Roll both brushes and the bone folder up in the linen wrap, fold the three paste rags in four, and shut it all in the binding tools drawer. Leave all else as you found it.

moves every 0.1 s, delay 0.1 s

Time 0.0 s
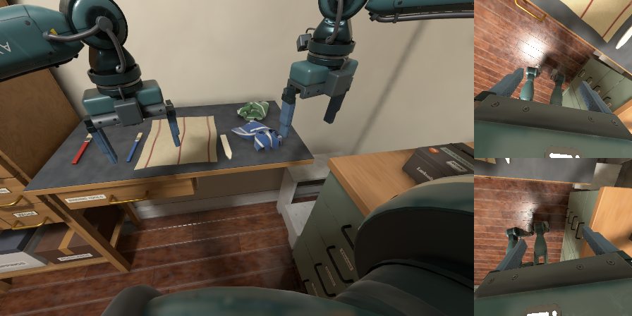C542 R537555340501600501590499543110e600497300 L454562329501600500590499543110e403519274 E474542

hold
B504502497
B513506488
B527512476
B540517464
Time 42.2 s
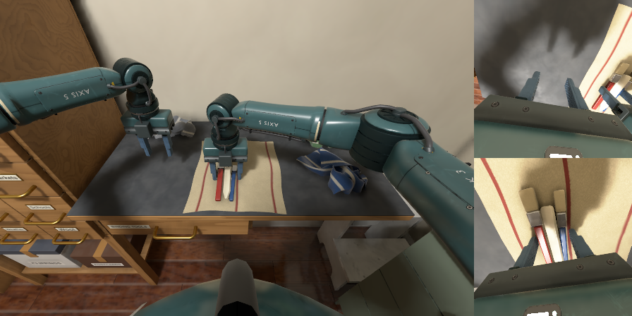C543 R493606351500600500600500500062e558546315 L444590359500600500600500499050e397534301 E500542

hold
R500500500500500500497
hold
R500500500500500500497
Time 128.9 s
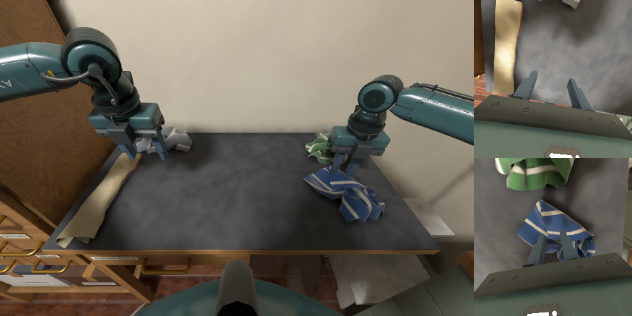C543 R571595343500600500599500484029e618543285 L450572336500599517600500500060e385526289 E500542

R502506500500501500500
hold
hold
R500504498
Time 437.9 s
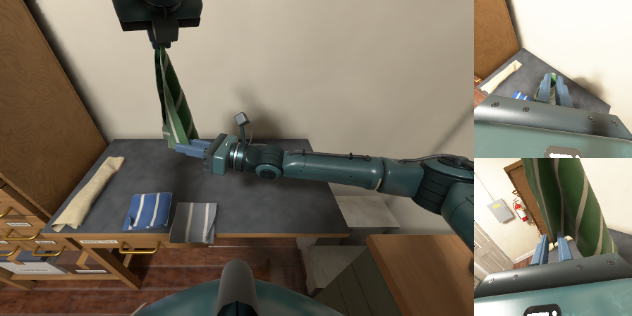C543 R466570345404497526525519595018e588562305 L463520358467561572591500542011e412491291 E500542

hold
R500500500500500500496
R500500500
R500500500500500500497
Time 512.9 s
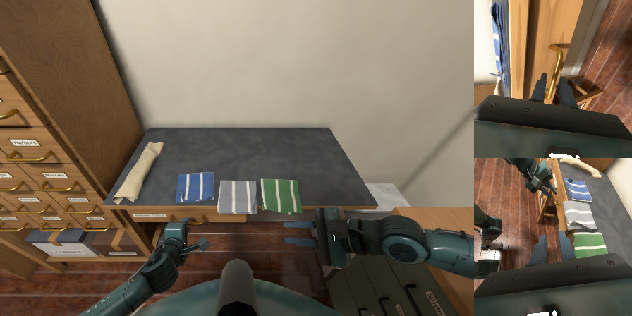C543 R530612311426557535500447585024e630560251 L457648337500555583500583445024e403607239 E500542

L500505508498501500500
L500505508
L500504508499500500500
L500504504
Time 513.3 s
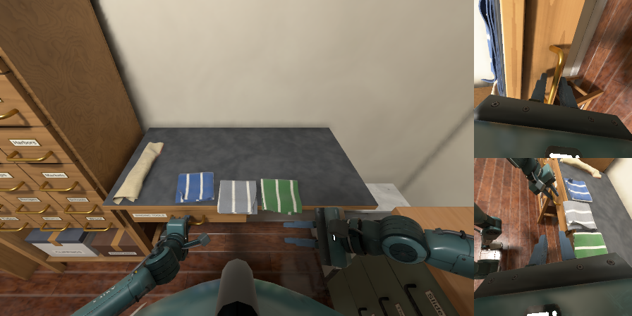C543 R530612311426557535500447585024e630560251 L457650340501557582500582443024e404607242 E500542

hold
L500500500
hold
L500500500500500500476
hold
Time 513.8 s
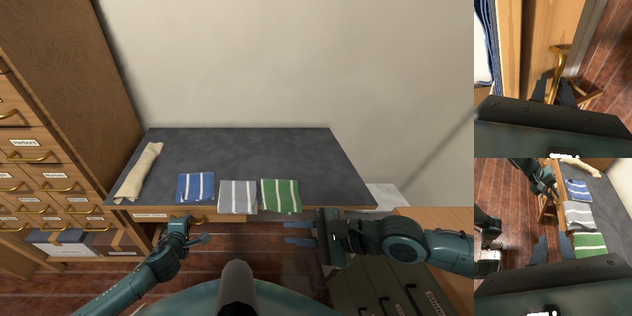C543 R530612311426557535500447585024e630560251 L457651341500557582500582443024e405608243 E500542

hold
L500499501
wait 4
L500498498500500501500
L500498495
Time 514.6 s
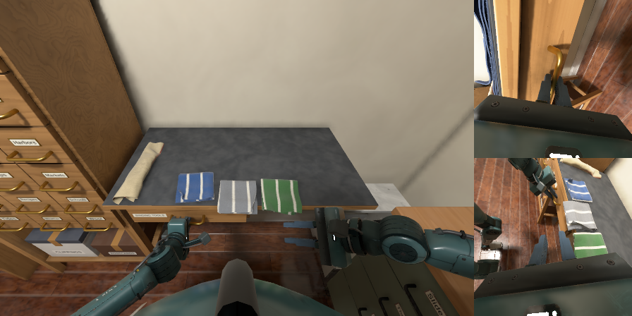C543 R530612311426557535500447585024e630560251 L457651341500558582501582442010e405608243 E500542

L500498493499500501500
L500498490498500501500
L500498486497500501500
L500498484497500501500
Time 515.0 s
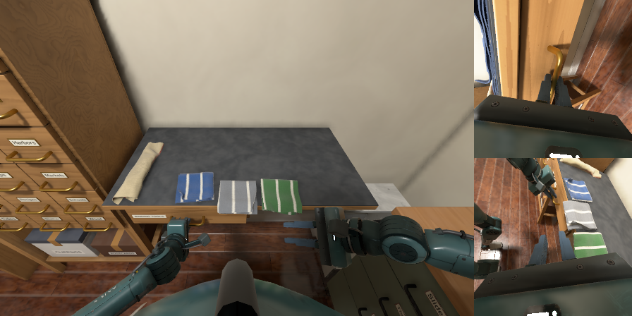C543 R530612311426557535500447585024e630560251 L457651339500559581501581441010e405607242 E500542

L500498482497501501500
L500498482496501501500
L500498482496500501500
L500498483495500501500
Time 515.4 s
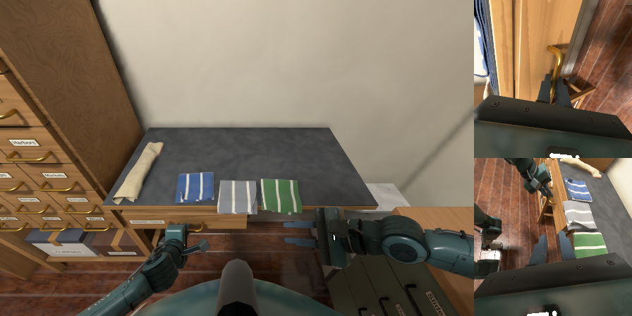C543 R530612311426557535500447585024e630560250 L457652333501562578501578438010e403607239 E500542

L500498483495500501500
L500498482495501501500
L500498482495501501500
L500498483495501501500
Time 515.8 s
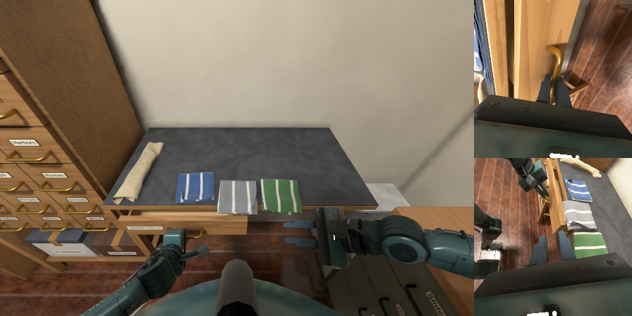C543 R530612311426557535500447585024e630560250 L457652327500567574501574433010e401606237 E500542

L500498488
hold
hold
hold
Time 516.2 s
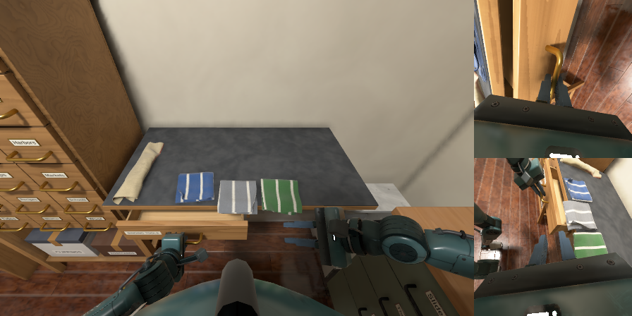C543 R530612311426557535500447585024e630560251 L457652324501570571501571430010e400605236 E500542

L500498488497500501500
L500498480494500501500
L500498475492501501500
L500498476492501501500
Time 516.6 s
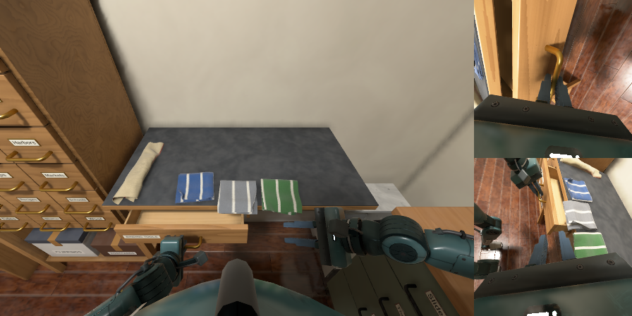C543 R530612311426557535500447585024e630560251 L457652320500574567501567426010e399604235 E500542

L500499476492501501500
L500499475493501501500
L500499473492501501500
L500499472491501501500
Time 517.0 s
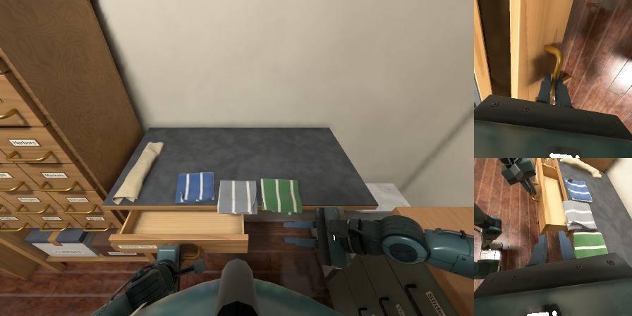C543 R530612311426557535500447585024e630560251 L457652311501580559501559420010e397603233 E500542

L500499472491501501500
L500498471491501501500
L500498470491501501500
L500498472492501501500
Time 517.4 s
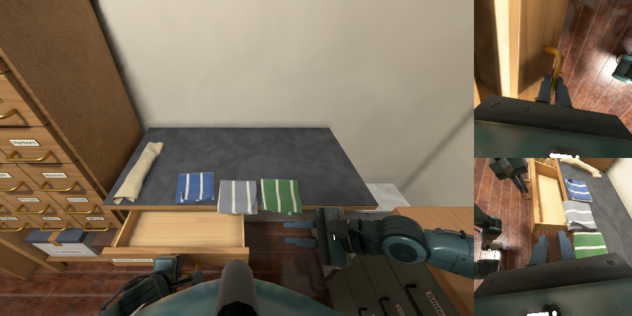C543 R530612311426557535500447585024e630560251 L457652301501587549501549413010e396602230 E500542

L500498474493501501500
L500498477493501501500
L500498479494501501500
L500498480494501501500
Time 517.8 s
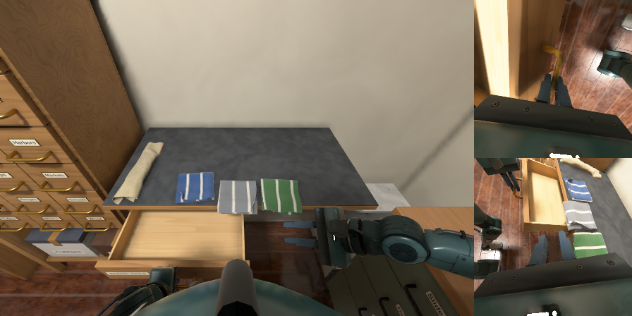C543 R530612311426557535500447585024e630560251 L457653292501591541501541409010e394600228 E500542

L500498479494501501500
L500498480494501501500
L500498481495501501500
L500498482496501501500
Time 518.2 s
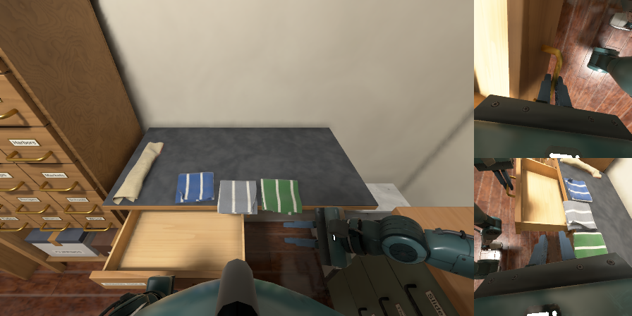C543 R530612311426557535500447585024e630560251 L457653286501594535501535406010e394599226 E500542

L500498483497501501500
L500498484497501501500
L500498488
hold
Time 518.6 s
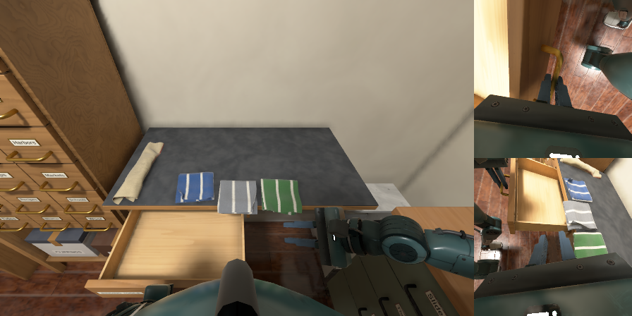C543 R530612311426557535500447585024e630560251 L457653281501595532501532405010e393598224 E500542

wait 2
L500498497
L500498499 B498500500
L500498502 B495500500
L500498505 B492500500
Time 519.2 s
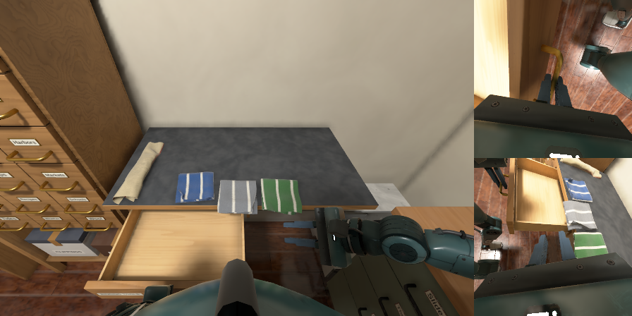C543 R530612311426557535500447585024e630560251 L457653281501595532501532405010e393598224 E500542

L500499508 B489500500
L500499510 B487500500
L500499511 B486500500
L500499512 B485500500
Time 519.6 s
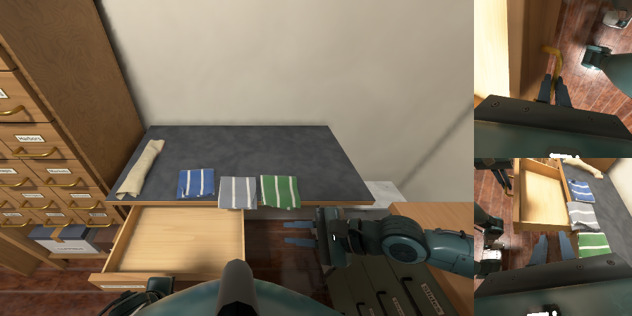C543 R530612311426557535500447585024e630560251 L457653286500595532501532405010e394599227 E500542

L500499512 B485500500
L500499512 B484500500
L500499512 B485500500
L500499510 B486500500
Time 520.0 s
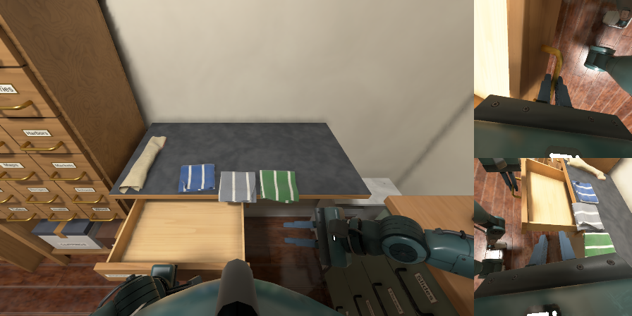C543 R530612311426557535500447585024e630560251 L457652292500595532501532405010e395601231 E500542

L500499509 B488500500
L500499507 B490500500
L500499505 B492500500
L500499502 B495500500
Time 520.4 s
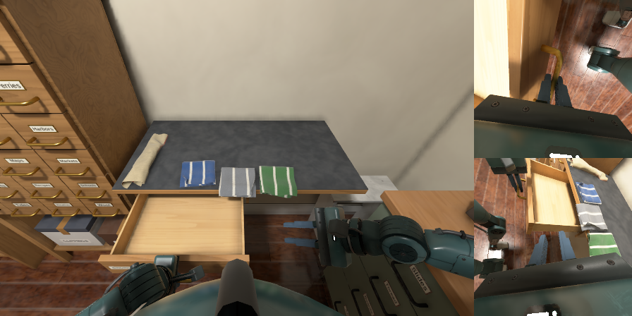C543 R530612311426557535500447585024e630560251 L457652297500595531501531405010e397603234 E500542

hold
L500499498
hold
hold
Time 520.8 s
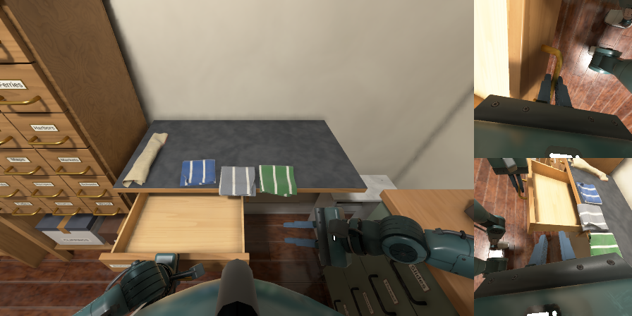C543 R530612311426557535500447585024e630560251 L457652297500595531501531405010e397603235 E500542

L500499494499500500500
L499499489498501501500
L499499488
L499499492498501501500
hold
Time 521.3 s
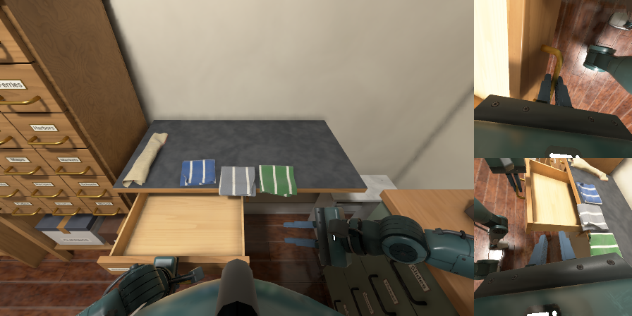C543 R530612311426557535500447585024e630560251 L457652295500595531501531405010e397602234 E500542

hold
L499499491498501501500
L499499486
L499499487498501501500
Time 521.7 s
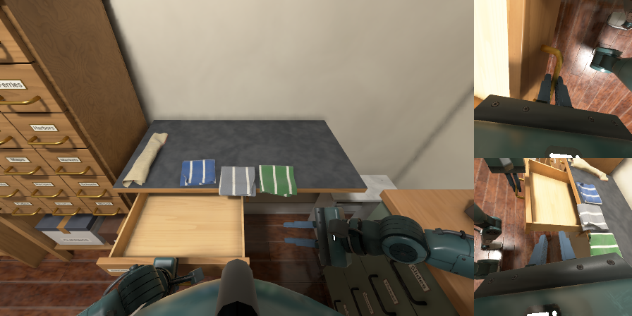C543 R530612311426557535500447585024e630560250 L457652294500596529501529404010e396602233 E500542

hold
hold
hold
L499499490498501501500
L499499485497501501500
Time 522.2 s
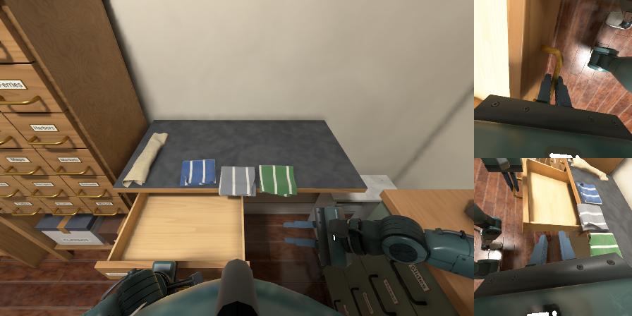C543 R530612311426557535500447585024e630560251 L457652292500596529501529404010e396602232 E500542

L499499486
hold
hold
hold
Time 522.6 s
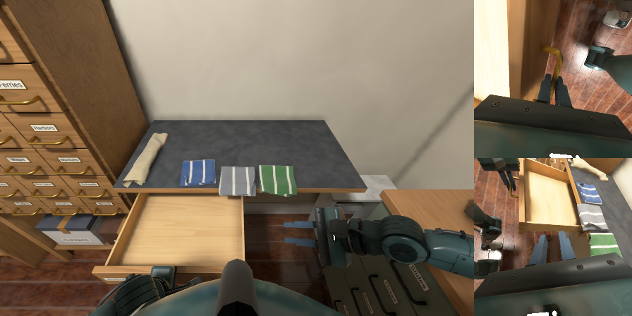C543 R530612311426557535500447585024e630560251 L457652289500596527501527404010e395601231 E500542

L499499497498501501512
hold
L500499500500501500500
hold
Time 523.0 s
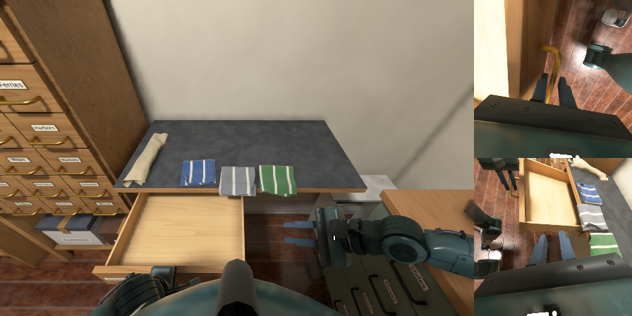C543 R530612311426557535500447585024e630560251 L457652289500597526500526403022e395601231 E500542

hold
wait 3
R501501503501502498516 L500488497497500500500
R501501506503504496500 L500477495494500500500
R501501508504505496500 L500474496494500500500
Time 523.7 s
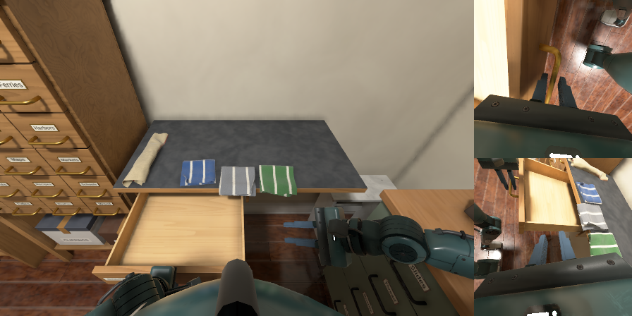C543 R530612311427558536500447585025e630561251 L457651288500597525500525403022e395601232 E500542

R501501509504505496500 L500477498494500500500
R502501509504506495500 L500479500495500500500
R502501508504506495500 L500479502495500500500
R502501508504505495500 L499481505
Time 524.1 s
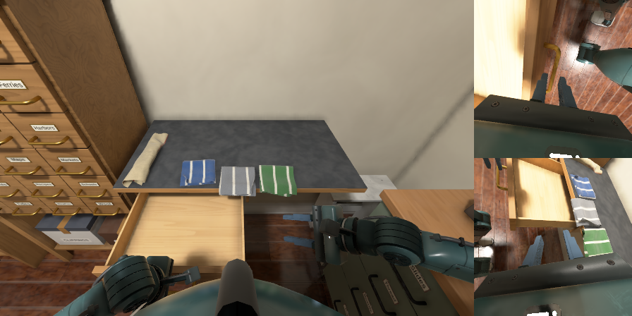C543 R531612315434560545503442581040e629564251 L457640287501599517499517401022e396602236 E500542

R502500508504505496500 L500482509498500501500
R502500508504505496500 L500484510
R502501508503506495500 L500484512499500500500e503501520
R502501508503506495500 L500487519501500500500e496494527
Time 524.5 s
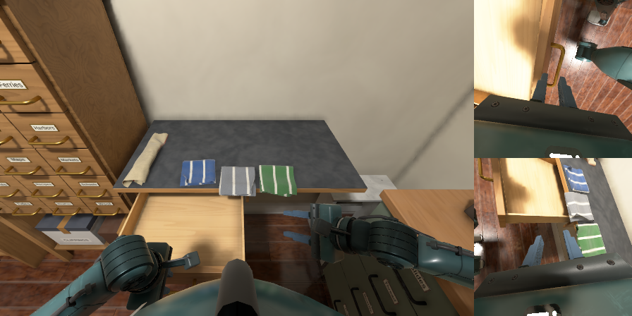C543 R531613318441561553505437578040e627569250 L457633290500599513499513401022e399604243 E500542

R501501508504505496500 L501489526504499500500e492489531
R502501508504505496500 L502491530506500500500e495491527
R502501508504505495500 L502491530507500500500
R501500507504505495500 L502491531507500500500
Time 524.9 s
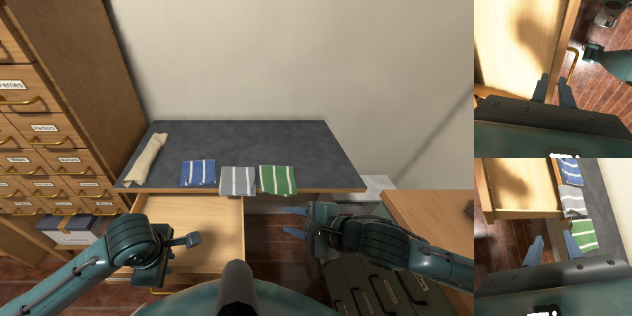C543 R532613321449562560506433574040e625574251 L458628300500598518500518402022e397601254 E500542

R502500508504505495500 L501490531507500500500
R502500508503505496500 L501492531507499500500
R502501508503506496500 L502493530507499500500
R502501507504506495500 L503494529507499500500
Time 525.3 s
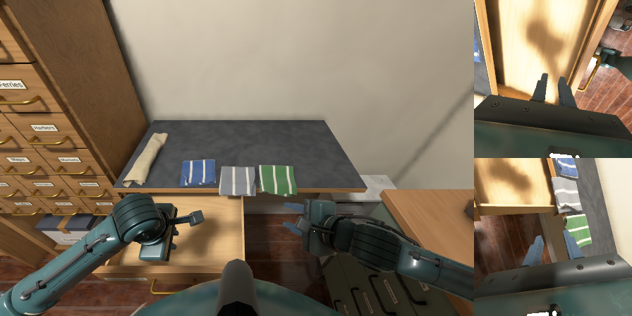C543 R533613325458561567507429570040e622579252 L458624313500596527500527404022e399600261 E500542

R502502508504505495500 L503494530507499500500
R502505509504505495500 L503494530508499500500
R501507511504505495500 L502494530508498500500
R501508511503505496500 L502494529507498500500
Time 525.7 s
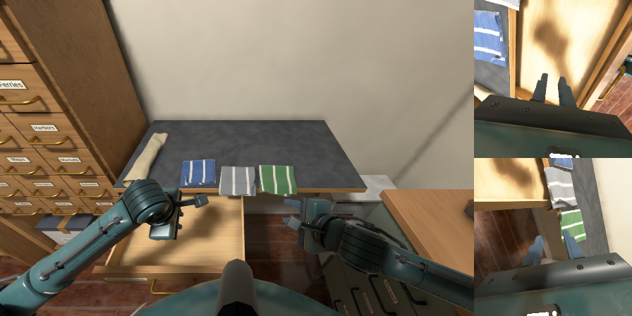C543 R534614328468560573507424565040e618584253 L460621325499593537501537407022e402599267 E500542

R501507512503505496500 L502493530507499500500
R501508512504505496500 L503493530508499500500
R501508511504505495500 L502494530508498500500
R501508510503505495500 L502497531506499500500
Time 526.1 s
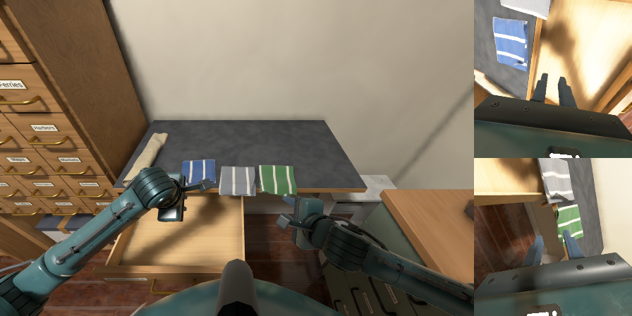C543 R534617333477558578507421561040e613590255 L461618338498588547504547412022e405598272 E500542

R501507511503505495500 L503499532504499500500
R501507512504505496500e488509506 L503500533504499500500
R502507512504505496500 L503500533504499501500
R501507511504505496500 L503500533504499501500
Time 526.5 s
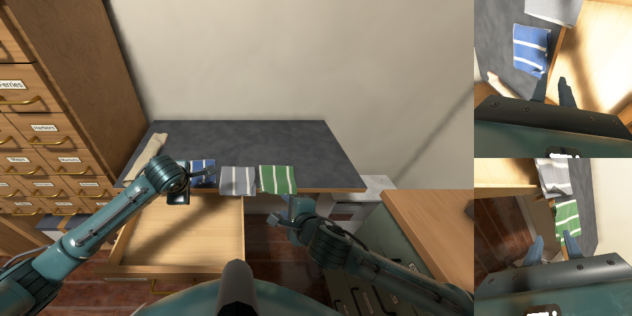C543 R535620338487555582506417556040e607595256 L462618351497585553505553415022e408597278 E500542

R501507511504505495500 L503500533504499500500
R501508511504505495500 L503500533505499500500
R501507511503505495500 L503500533505499500500
R501507511503505496500 L503500533504499500500
